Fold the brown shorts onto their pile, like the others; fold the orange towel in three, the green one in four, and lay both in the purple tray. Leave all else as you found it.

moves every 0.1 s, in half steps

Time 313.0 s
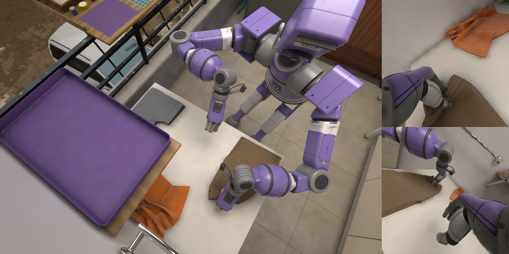C566 R523702342492600503476501403040t515519624i521574625m504575626r487575621e486666423 L532733266510599513552483584005t514466626i521447626m504446626r487452622e614698282

Lt502472491i499512495m501507497
Li499512495
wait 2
L503502503500500500500t502473491
L503492506499500501500
L505480507496500502500
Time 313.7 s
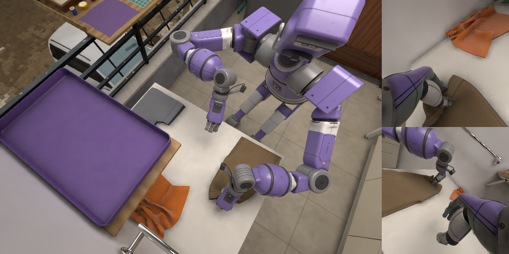C566 R523702342492600503476501403040t515519624i521574625m504575626r487575621e486666423 L532732266510599513552484584003t515465626i521447626m504446626r487452622e615698282

L505466507494500503500t502473491e507486493
L505456510492500506500e509482490
L509454514492500506500
L511452518490500505500t502473491m500508496
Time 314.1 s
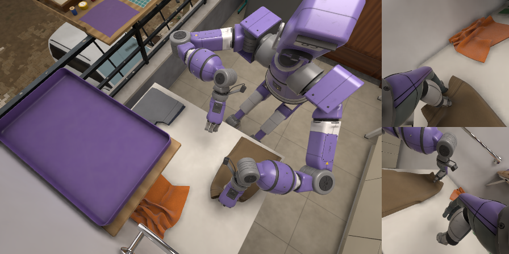C566 R523702342492600503476501403040t515519624i521574625m504575626r487575621e486666423 L534724268506600508552490585003t515465627i521447626m504446626r487452622e616695280

L512452519489500506500
L514454523489500506500
L517458526490500508500i499513495
L517460529490500508500
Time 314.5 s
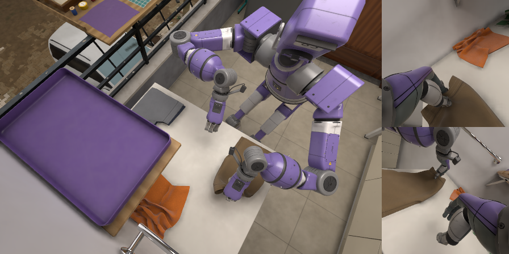C566 R523702342492600503476501403040t515519624i521574625m504575626r487575621e486666423 L536715273501600500552500585003t514465627i522447626m503446626r487452622e618693279

L518462530490500505500t502472491
L520464532490500505500
L521468533490500505500i497513495
L521472533490500505500
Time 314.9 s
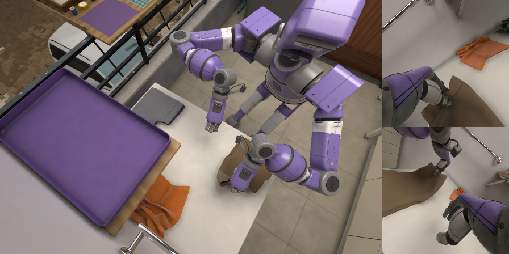C566 R523702342492600503476501403040t515519624i521574625m504575626r487575621e486666423 L540707279497600492552508585003t514464627i522447626m503446626r487452622e619692278

L517478529493500505500
L512484522494500503500e503488494
L509490517e502484491
L506496508499500501500
